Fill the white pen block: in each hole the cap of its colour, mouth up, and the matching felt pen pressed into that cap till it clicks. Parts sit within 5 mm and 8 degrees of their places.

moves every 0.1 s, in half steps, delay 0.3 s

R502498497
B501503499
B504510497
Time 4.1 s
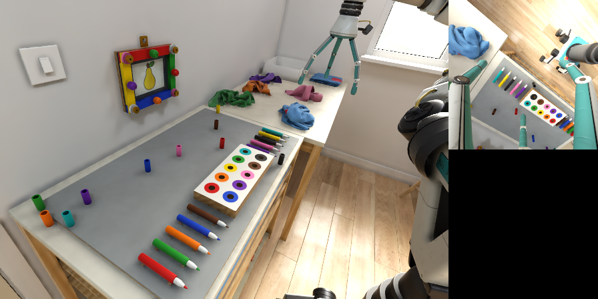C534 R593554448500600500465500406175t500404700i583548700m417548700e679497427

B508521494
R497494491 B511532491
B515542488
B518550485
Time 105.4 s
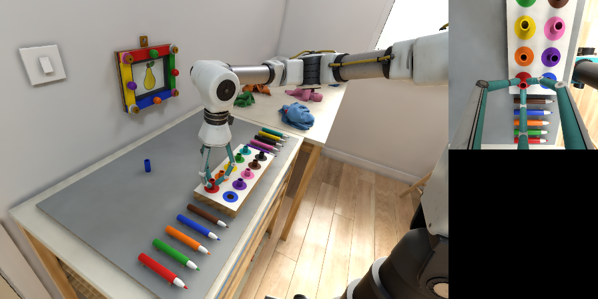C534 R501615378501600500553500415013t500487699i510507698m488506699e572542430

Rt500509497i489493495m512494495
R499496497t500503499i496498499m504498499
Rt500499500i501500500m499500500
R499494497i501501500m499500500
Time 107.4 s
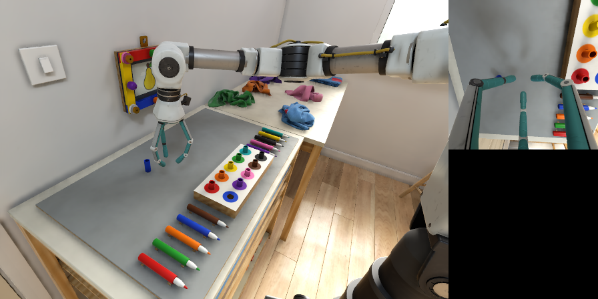C534 R461610397494600501552504415039t500474700i523513700m478513699e550534417

R469512511
R487510506
hold
R501502498501500503500
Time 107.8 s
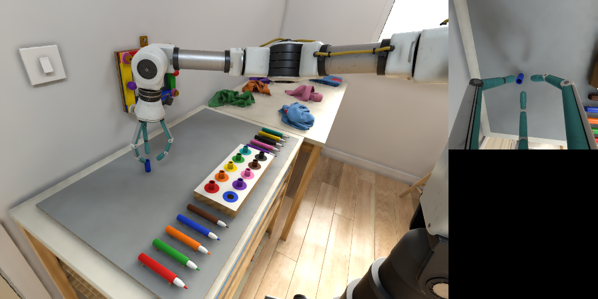C534 R448612402489599503551508414039t500474700i523513700m478513699e544533410

hold
R502498497
hold
hold
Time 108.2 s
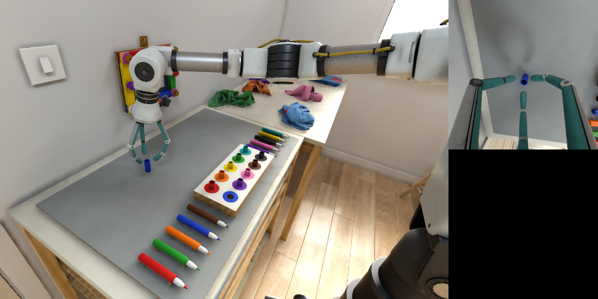C534 R447614403488599504551509414039t500474700i523513700m478513699e544533410

R500514496t500506500i495497500m504498501
R500528496t500512500i490494500m509495501
R500532496i490494500m510494500
R500526496t500505498i493496498m506496498
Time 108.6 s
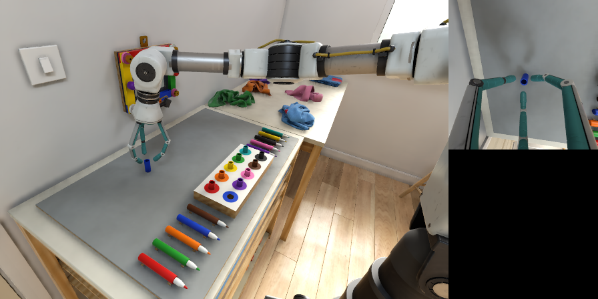C534 R447614403487599504551510414037t500475700i522513700m478513699e545534410

R501514498t500502500i498499500m502499500
R501508498t500504499i496498499m504498499
R501502498t500509498i491495497m510495497
R503494495t500510497i488493495m513492495
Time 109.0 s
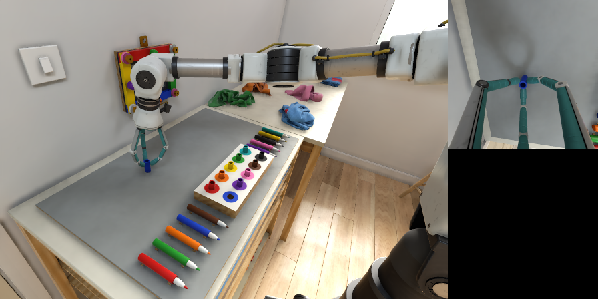C534 R447619402487599504551510414017t500485699i513507699m487507699e544536409

R517478489t500508497i489494496m511493496
R535460480499498497500t500507498i490494497m510494497
R566444464498494496500i491495497m509494497
R592438450497492493500t500506498
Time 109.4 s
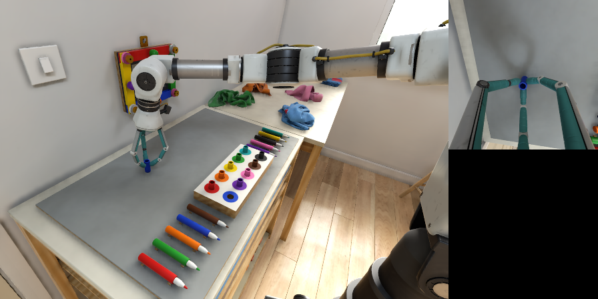C534 R447619402487599504551510414014t500487699i511507699m488507699e545536409

R615442441497490493500i492495497m508495497
R627446437497490493500i493495497
R632454436499492494500
R635458435499492494500t500505498
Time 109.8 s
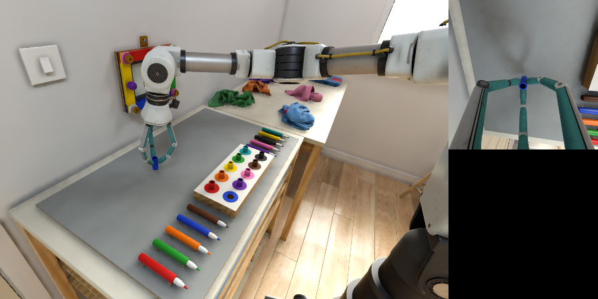C534 R459610396489599502554508416014t500487699i511507699m488507699e553535419

R636466433499492494500
R636470433499492494500
R638478434499492494500t500509498i488494496m512493495
R638484434499492494500t500511497i485492495m515491494
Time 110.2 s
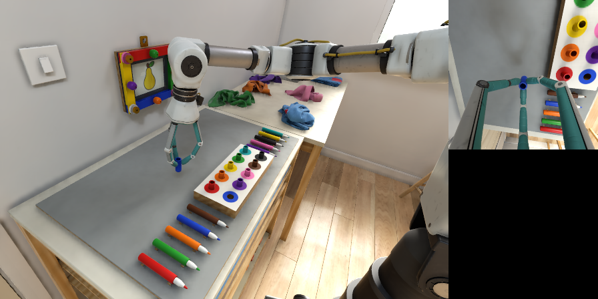C534 R480603386491600502558507419014t500487699i512506699m488507699e564534428

R633494438499492497500i485492494
R621504445499492497500t500510497i487493495m514492495
R594512458499494497500t500508498i490494496m511493496
R565516470t500506498i492495496m509494496
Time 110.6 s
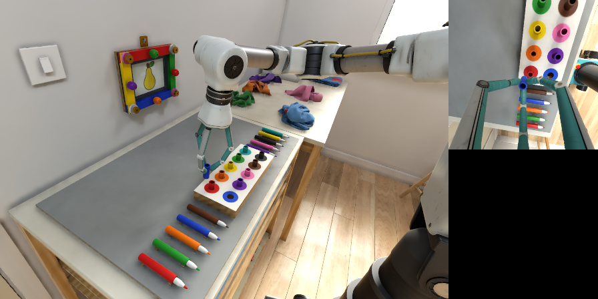C534 R502601376492600501561506421013t500487699i511506699m488507699e574536434

R535518482t500505499i493496498m507495497
R517520489t500504499i495497498m506496498
R506516494i494497498
R500514496i494497498
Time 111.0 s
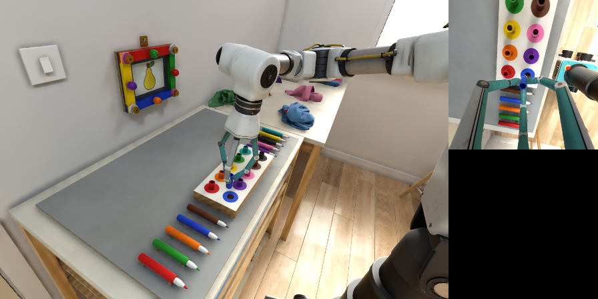C534 R515603371493600501563505423014t500487699i512507699m488507699e579538436

R499508497t500504499i495498498m505497498
Rt500503499i496498499
hold
Rm505497498
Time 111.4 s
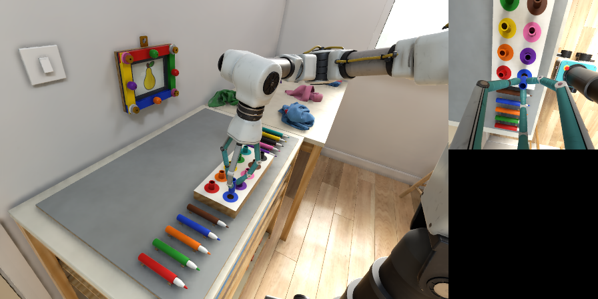C534 R515606370493600501563505423015t500487699i512507699m488507699e579539435

Ri495497498
hold
R502504497502500501500
R502516497504500505500t500504499i494497498m506496498
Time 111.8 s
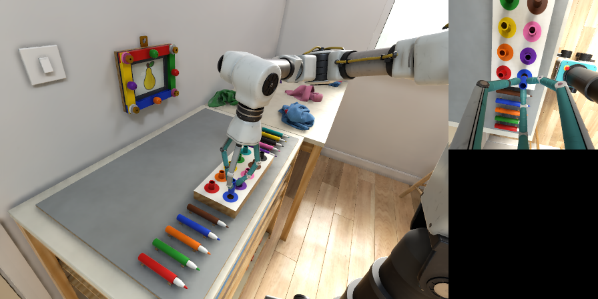C534 R515606370493600501564505423015t500486699i512507700m488507699e579539435

R503526495t500505499m507495498
R502532497m507495497
R501534498
R500538500t500504499i495497499m505497498
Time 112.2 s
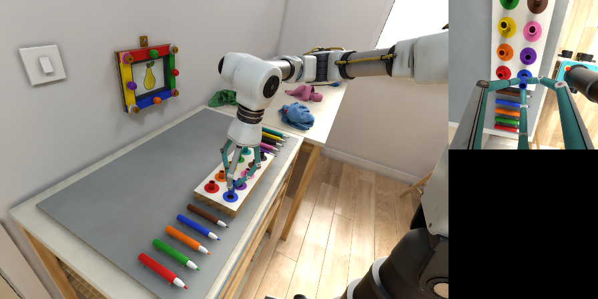C534 R515608370492600502563507423015t500486699i512507699m488507699e580540435

R501534498t500503499i497498499m504498499
R502526497t500502499m503498499
R499516497i498499499m502498499
Rt500501499
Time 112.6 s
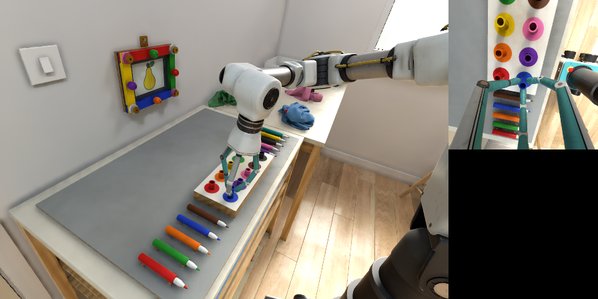C534 R515614370491600502563507423015t500486700i512507700m488507699e581543434

Rt500503500i497498499m504498499
Rt500506498i493496497m508496497
R502498497502500501500t500510497i488493495m513493495
Rt500508497i490494496m511494496
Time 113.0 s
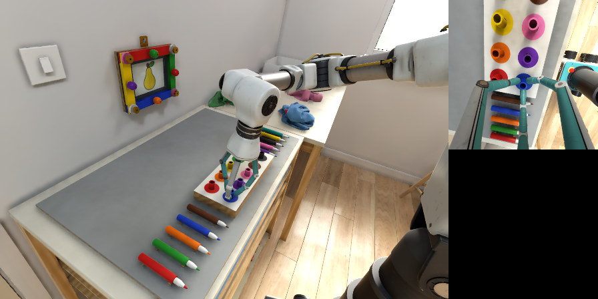C534 R515616370491600502563507423016t500486699i512507699m487507699e581544434

Rt500506498i492495497m509494497
Rt500504499i494496498m506496498
Rt500502499i498499499m502498499
R501496498t500499500i501500500m500501500
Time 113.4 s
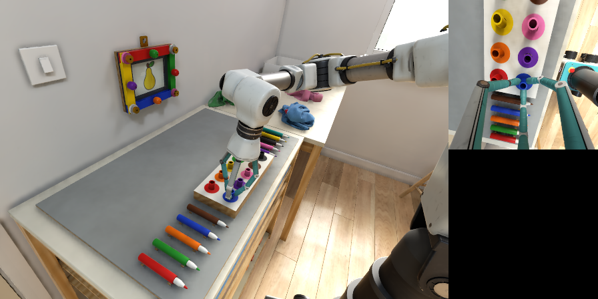C534 R515616370491600503563508423014t500487699i512507699m488507699e581544434

R501494498t500499500i501501500m499501500
Rt500498500i501501500m498501500
R499492497t500498500i502501500m498501500
R499490494500498500500t500494500i505503500m495503500
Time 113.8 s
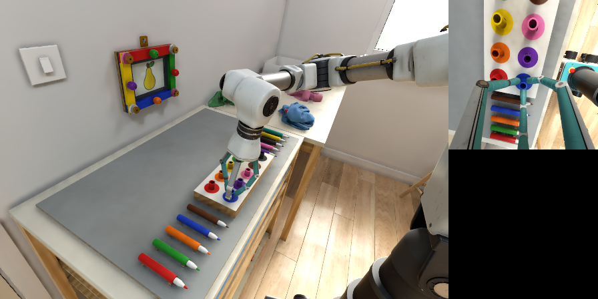C534 R515616370491600503563508423017t500486699i513507699m487508699e581544434

R494478484500494500500t500490500i508505500m492504500
R487466468501488498500i507504500
R468462446499476497500
R450464427500466496500
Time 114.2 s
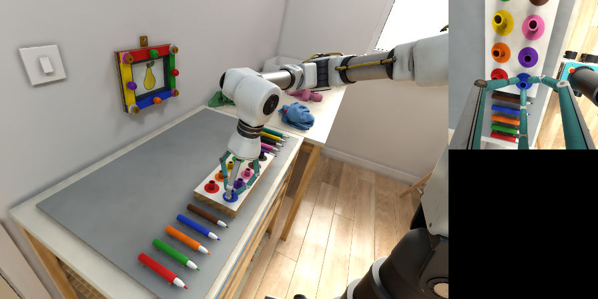C534 R515615370491600503564508424029t500479699i518510699m482511699e581543434

R431476412500456496500
R419486405502452494500
R411498402502450494500
R406504399502450494500
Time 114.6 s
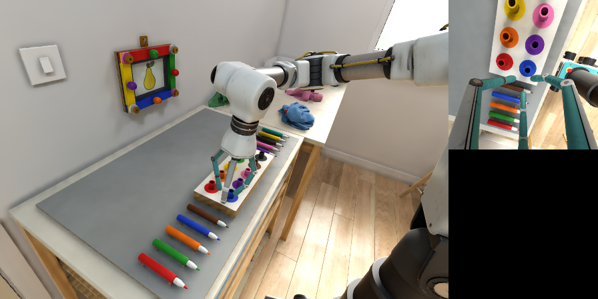C534 R509609360492600501575507435038t500474699i522513699m478513699e569542428

R403512399500450496500
R402516398500450496500
R398522400499450497500
R398526400499450497500
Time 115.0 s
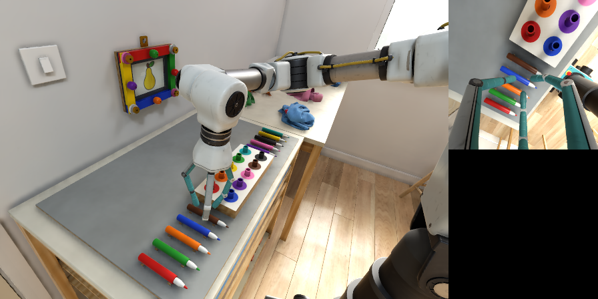C534 R494610345496600500591503458038t500474699i522513699m478513699e551541414

R405530408501454498500
R413530417501458498500
R433526438501468498500
R453522458500476500500
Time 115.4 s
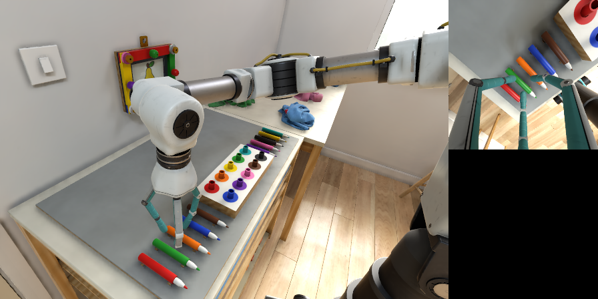C534 R478614329499600499599501484038t500474699i522513699m478513699e538540396

R476518478
R489518491
R498516496
R499514497
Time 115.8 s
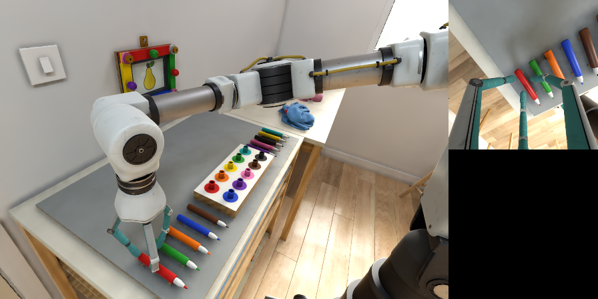C534 R469618321501600500600499500038t500474699i522513699m478513699e532540384

hold
hold
R501500498
hold
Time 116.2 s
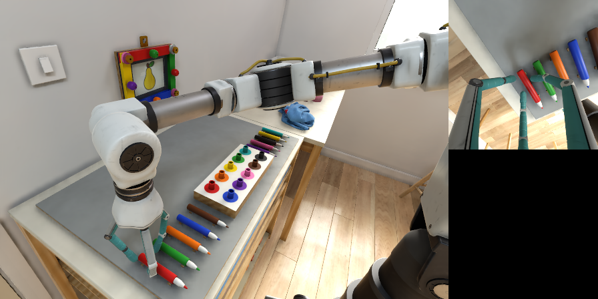C534 R469621321500600500600500500038t500474699i522513699m478513699e532541383

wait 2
R501516498t500502500i498499500m502499500
R501532498503498499500t500508500i493496500m507496500
R501534498t500501500i498499500m502499500
R501522498t500504499i495497499m505497499
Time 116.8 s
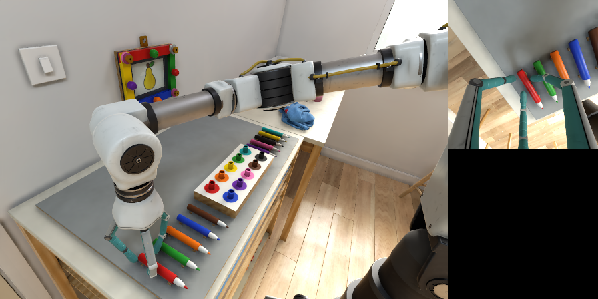C534 R468621321500600500600500500037t500475699i522513699m478513699e532541383

R502510497t500503500i497499500m502499500
R502504497t500504500i496498500m503498500
Rt500498501i501501501m503499501
R503500499t500502499i495498498m504498499
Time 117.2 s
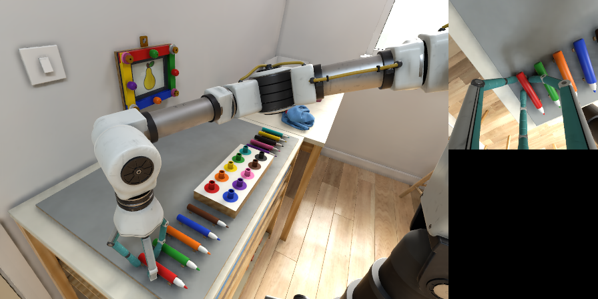C534 R469626321500600501600500501026t500480699i517509699m483509699e533543382

R505488508496494502500t500503499
R508474517494488506500t500505499i494497499m504498499
R512458529488478511500
R517452540483470515500i495497499m505499499
R521452545478464519500i493497498m505499499
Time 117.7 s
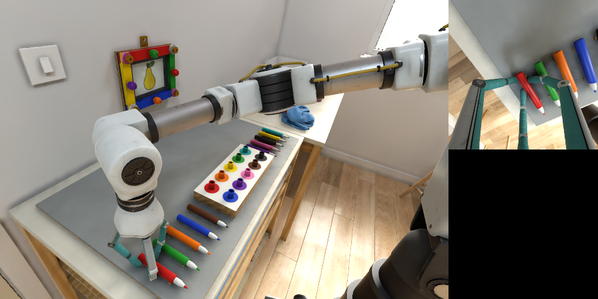C534 R469625321500600500600500503023t500481699i516509699m484508699e533543384

R525454550475460520500
R527456551474460521500m505500499
R527458553475462524500i494497498
R527460553473464528500
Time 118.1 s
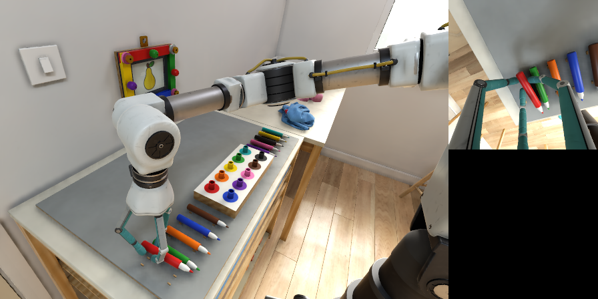C534 R471618327492599490598510518021t500483699i516509699m485507699e541542400

R528462556472466529500
R531462558470470531500i494498498
R532462561471472534500
R534464562473474535500i493498498
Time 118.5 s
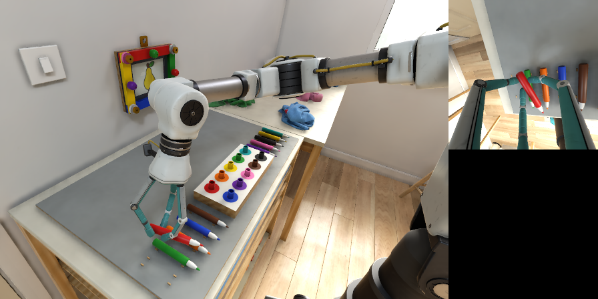C534 R474612334482595473590527535021t500483699i516509699m485507699e555544416

R534464562473476538500m504500499
R534464562472478539500t500501500
R536464562473482542500m505501499
R538466563474484543500
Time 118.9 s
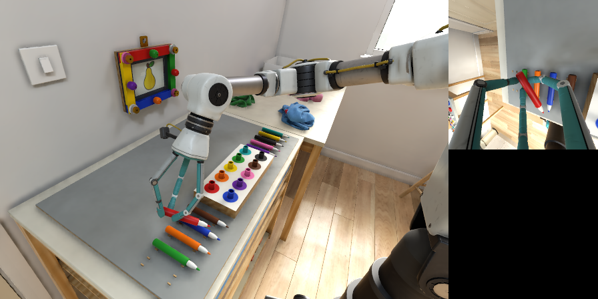C534 R478605343471585455576548543021t500483699i516509699m485507699e574548428

R537466560478488545500
R537468557481490545500i495497498m504498498
R536470554482494546500
R534474551485496545500m503498499
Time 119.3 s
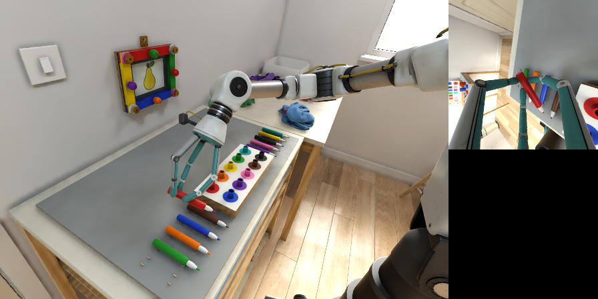C534 R483599352459569440559570541021t500483699i516509699m486508699e595553434

R533476548488498545500t500502499
R533478545492498545500
R532478542495500544500m504500499
R532480540497500546500t500501500
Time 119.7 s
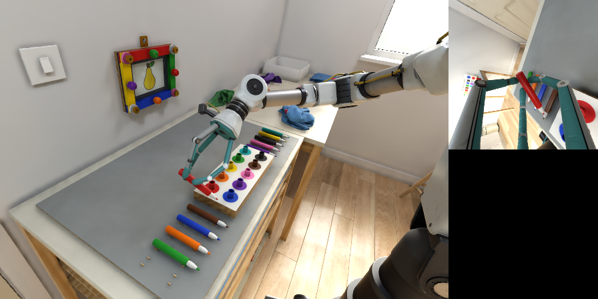C534 R487594360448553433541584536021t500483699i516509699m486506698e610557435

R532480535497502546500
R533482533498502547500
R534484532502504549500
R534486532505506551500
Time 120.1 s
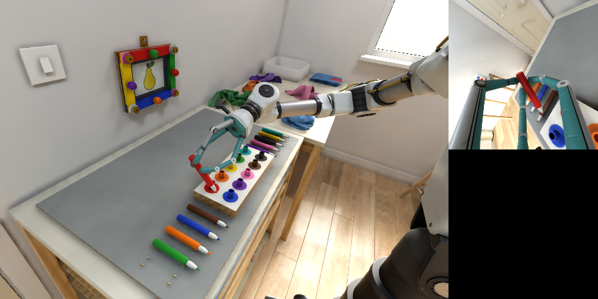C534 R492589368437535431516593532021t500483699i516509699m486506699e628564430

R535488527508506550500
R534488525509506549500
R533490519509506544500
R528494511509506534500
